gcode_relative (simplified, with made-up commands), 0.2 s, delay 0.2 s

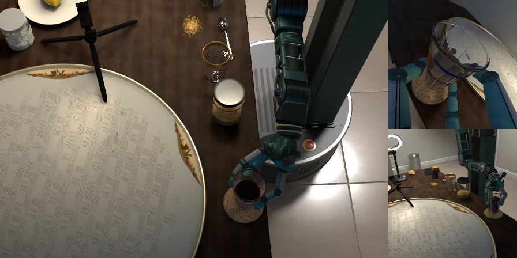R 232 529 71, 72 55 -42, 61 -79 1, 56, tips 0 -56 154, 26 15 157, -19 11 158. Camera 371 948 1294, -2 -42 -91, -100 4 0

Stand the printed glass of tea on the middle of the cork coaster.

G91 G1 X-0.4 Y-0.3 Z-2.8 A0.0 B0.0 C0.0 S40.4
